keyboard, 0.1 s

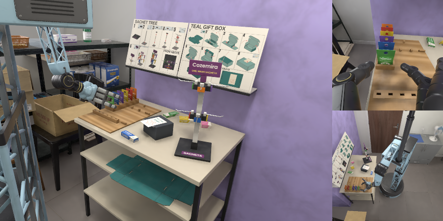R -344 448 1259, 53 50 68, 80 -1 -60, 71, tips 0 -48 176, 30 125 157, 0 46 178, -30 124 157. Base. Camera 552, 3 37 93, 100 -7 0

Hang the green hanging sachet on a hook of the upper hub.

-
